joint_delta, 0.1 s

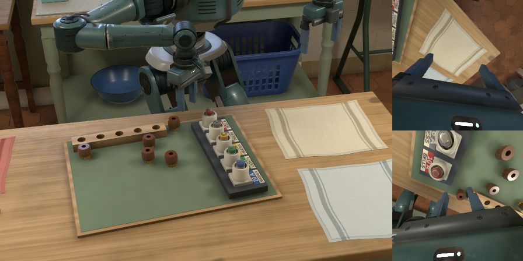R joints 95 76 -95 132 -89 89 38, 329 -286 941, 0 0 -100, 31 -95 0, 44. L joints 108 23 -91 87 -74 97 -116, 475 75 1072, 0 0 -100, 0 100 0, 110. Torso joints 371. Base. Camera 1544 -1116 1849, -67 48 -56, 59 81 -2

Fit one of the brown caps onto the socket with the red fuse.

R483558501558482500310500 B500500500
